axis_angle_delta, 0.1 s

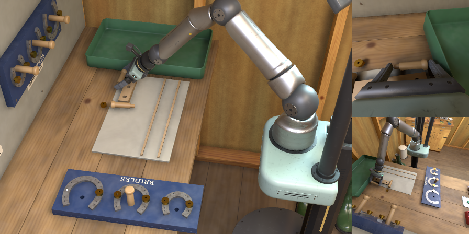R 719 -249 31, 71 -10 -69, -7 -99 7, 99. Base. Camera 193 1322 1373, 14 -71 -69, -98 -19 0

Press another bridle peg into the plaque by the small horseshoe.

position: 0.0 0.0 0.0; gripper: 8.0
